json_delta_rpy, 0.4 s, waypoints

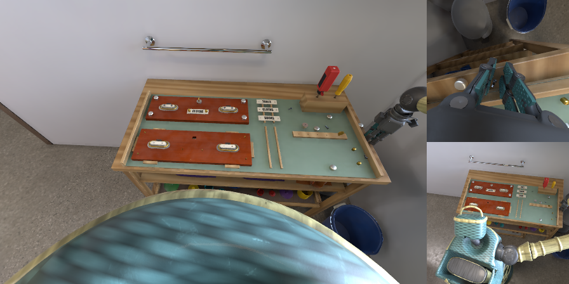R 760 -568 18, 0 0 -100, -94 34 0, 18. Base. Camera 121 15 700, 55 13 -82, 22 -97 0

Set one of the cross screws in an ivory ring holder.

{"arm": {"position": {"x": 0.0, "y": 0.0, "z": 0.2}, "grip": 0.00}}
